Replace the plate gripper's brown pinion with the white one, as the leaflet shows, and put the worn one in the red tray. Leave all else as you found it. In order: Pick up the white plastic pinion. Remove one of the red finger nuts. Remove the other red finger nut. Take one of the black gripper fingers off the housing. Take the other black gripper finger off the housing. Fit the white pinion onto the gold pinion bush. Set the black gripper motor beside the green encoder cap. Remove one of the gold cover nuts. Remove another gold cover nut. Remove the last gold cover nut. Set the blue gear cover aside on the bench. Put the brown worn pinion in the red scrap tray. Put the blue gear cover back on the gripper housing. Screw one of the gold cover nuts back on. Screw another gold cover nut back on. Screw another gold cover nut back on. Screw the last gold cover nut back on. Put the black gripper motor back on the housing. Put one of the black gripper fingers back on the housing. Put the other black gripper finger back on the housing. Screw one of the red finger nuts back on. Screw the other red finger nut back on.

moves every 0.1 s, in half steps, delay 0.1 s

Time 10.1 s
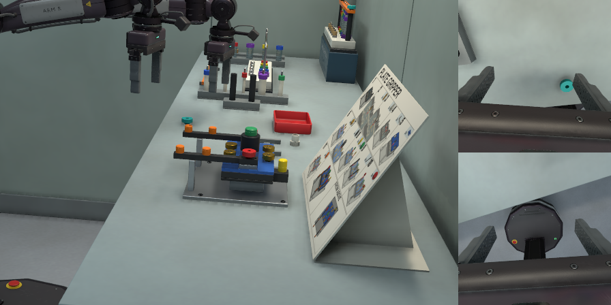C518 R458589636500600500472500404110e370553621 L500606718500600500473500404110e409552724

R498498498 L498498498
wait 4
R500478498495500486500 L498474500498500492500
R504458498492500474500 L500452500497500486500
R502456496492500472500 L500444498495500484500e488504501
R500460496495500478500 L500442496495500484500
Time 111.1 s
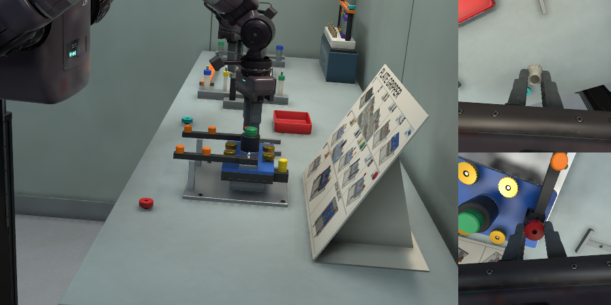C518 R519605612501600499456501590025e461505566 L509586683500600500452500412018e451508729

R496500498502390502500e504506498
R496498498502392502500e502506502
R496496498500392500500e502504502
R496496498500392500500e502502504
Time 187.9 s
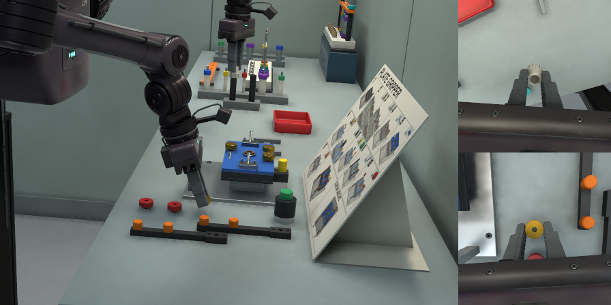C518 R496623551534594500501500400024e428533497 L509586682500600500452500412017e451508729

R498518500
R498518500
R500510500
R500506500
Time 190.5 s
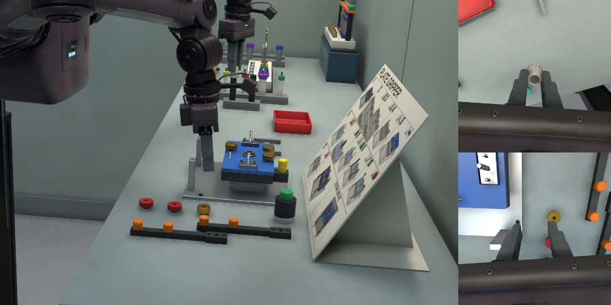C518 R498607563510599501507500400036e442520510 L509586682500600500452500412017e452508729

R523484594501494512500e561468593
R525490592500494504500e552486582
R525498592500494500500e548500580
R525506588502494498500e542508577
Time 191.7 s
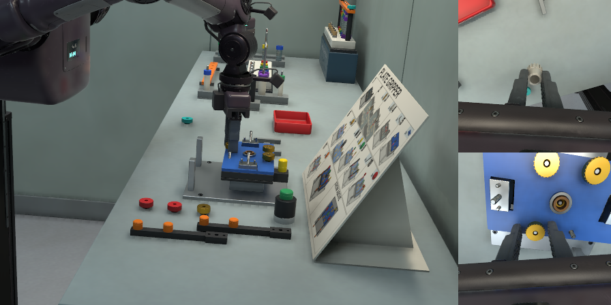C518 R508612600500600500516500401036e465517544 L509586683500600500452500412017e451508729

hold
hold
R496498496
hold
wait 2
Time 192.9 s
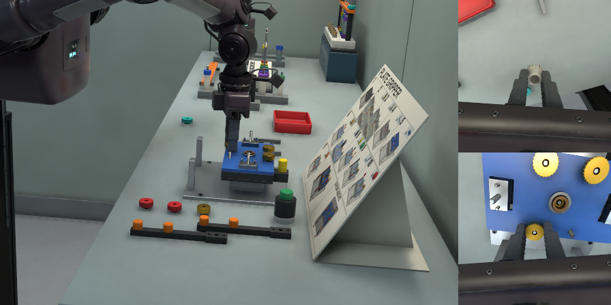C518 R508611600500600500516500401023e464517544 L509586683500600500452500412017e451508729

R496498498500474498500
R496498498500430498500e495480512
R498498498500400500500
R498498498500392500500
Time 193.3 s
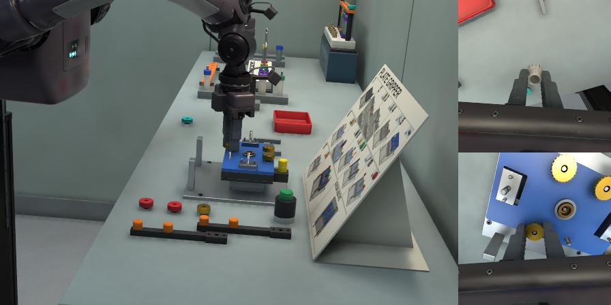C518 R508611600500600500549500413023e464515545 L509586683500600500452500412017e451508729

R498498500500392500500e492474521
R498498500500390500500
R498498500500390500500
R498498500500392500500e490474525
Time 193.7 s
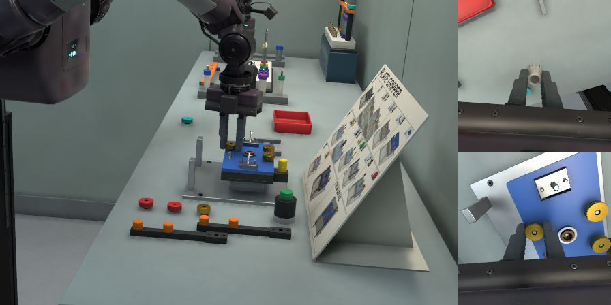C518 R508611600500600500598500478023e462510548 L509586683500600500452500412017e451508729

R496498500500392500500e493482518
R496498500500390500500
R496498500500390500500e502498506
R496498500500392500500e506508498
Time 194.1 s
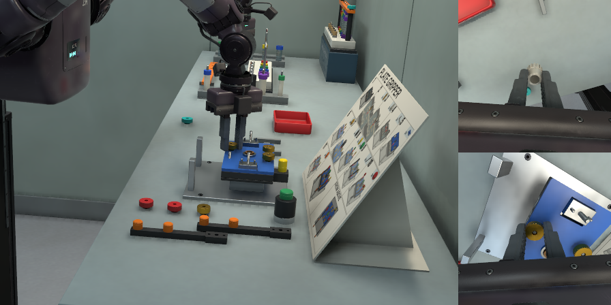C518 R508611600500600500582500558023e460505552 L509586683500600500452500412017e451508729

R496498500500392500500
R496498498500392500500e500500504
R496498498500392500500e504508496
R496498498500392500500e504508498
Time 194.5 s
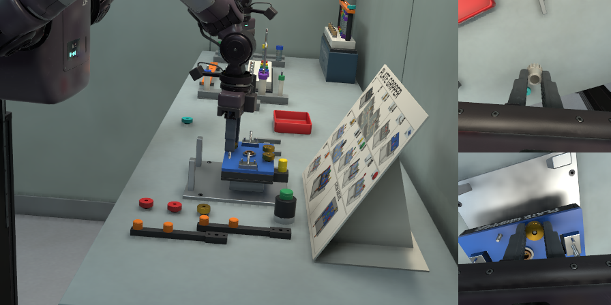C518 R509611600500600500512500599023e460505552 L509586683500600500452500412017e451508729

R496498498500390500500e502502504
R496498498500390500500e502502504
R496498498500392500500e502502502
R496498498500392500500e502502502
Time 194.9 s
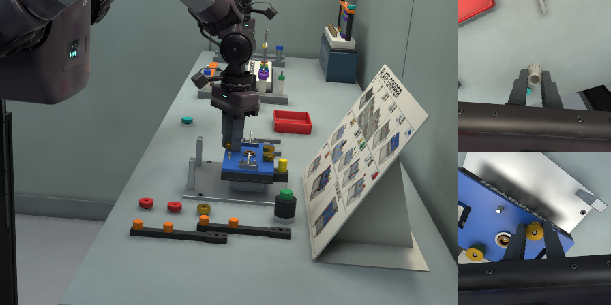C518 R508611600500600500434500576023e460505552 L509586683500600500452500412017e451508729

R496498498500392500500e504504500
R496498498500390500500e502502502
R496498498500390500500e502500504
R496498498500392500500e502502502
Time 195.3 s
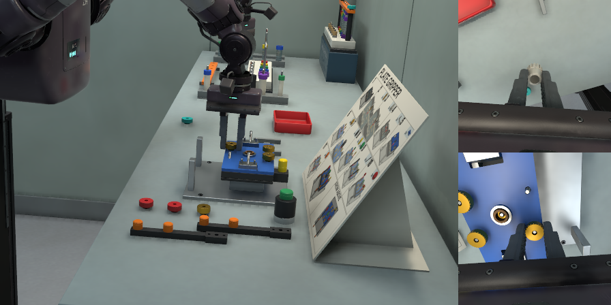C518 R508611600500600500400500502023e460505552 L509586683500600500452500412017e451508729

R496498498500392500500
R496498498500392500500
R498498498500416500500
R498498498500460500500
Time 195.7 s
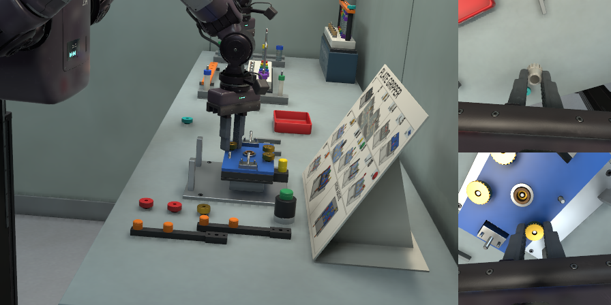C518 R508611600500600500429500429023e458503554 L509586683500600500452500412017e451508729

hold
hold
R498498498500500500514
R498498498500500500510
hold
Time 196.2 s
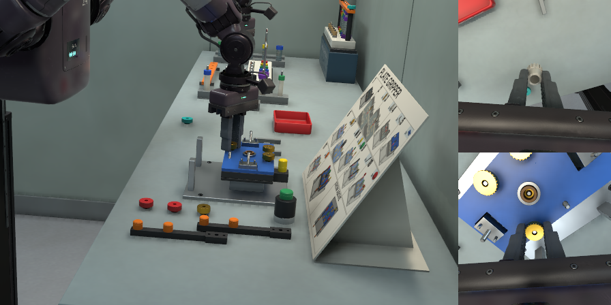C518 R508611600500600500437500423023e458501555 L509586683500600500452500412017e452508729

hold
R498498498500508500500
R496498498500546500500
R496498498500588500500
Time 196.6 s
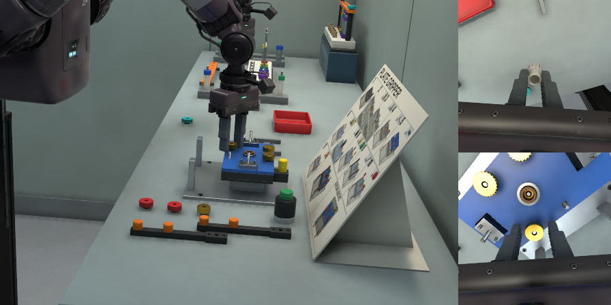C518 R508611600500600500435500424033e458502555 L509586683500600500452500412017e452508729

R498500498500606500500
R498500500500608500500
R496500500500608500500
R498498498500608498500
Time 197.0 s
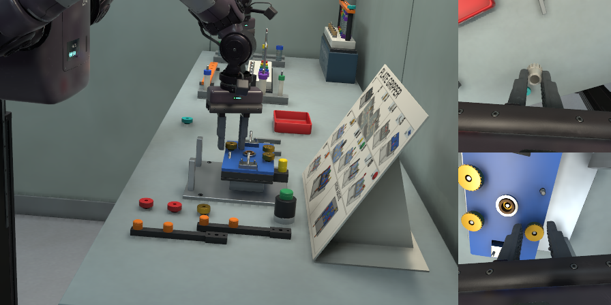C518 R508611600500600500401500488033e461507550 L509586683500600500452500412017e451508729

R498498498500608500500
R496498498500608500500
R496500498500610500500
R498500500500610500500e509524491
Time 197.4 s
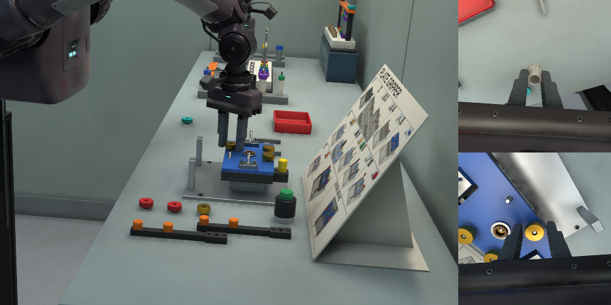C518 R508611600500600500424500566033e463514546 L509586683500600500452500412017e451508729

R498500500500608500500
R498498498500608500500e508520497
R496498498500608500500e504508500
R496498500500608500500e502504502
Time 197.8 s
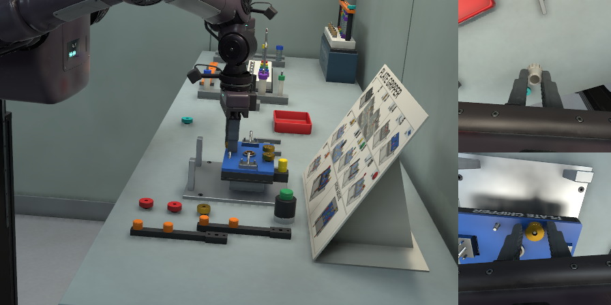C518 R508611600500600500498500600033e465518543 L509586683500600500452500412017e451508729

R496500500500608500500e502502506
R498500498500610500500e504504506
R498498498500610500500e504502506
R498498498500608500500e502498506
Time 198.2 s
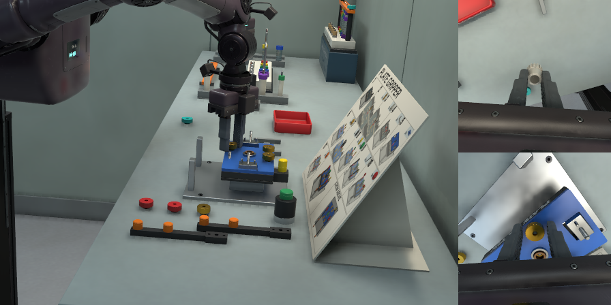C518 R508611600500600500573500569033e465519543 L509586683500600500452500412017e451508729

R496500498500608500500e502502504
R496500498500608500500e502502504
R498498498500610500500e502502502
R498498500500610500500e504502506
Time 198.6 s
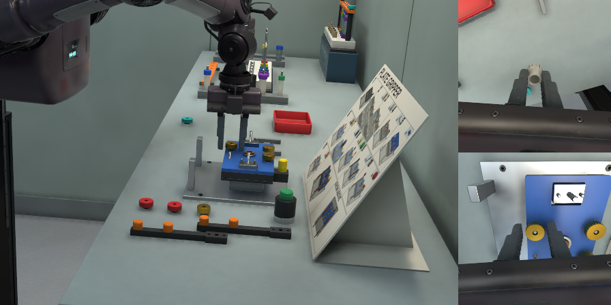C518 R508611600500600500600500492033e465519543 L509586683500600500452500412017e451508729

R498500500500608500500e504506502
R496500498500600500500e500498504
R496498498500562500500
R498498498500522500500
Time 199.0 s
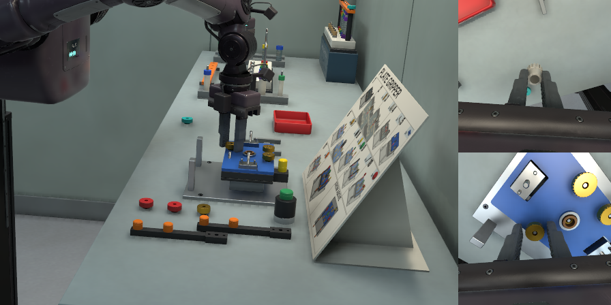C518 R508611600500600500563500422033e465518544 L509586683500600500452500412017e451508729

R498498500
hold
R498498498502500500467
hold
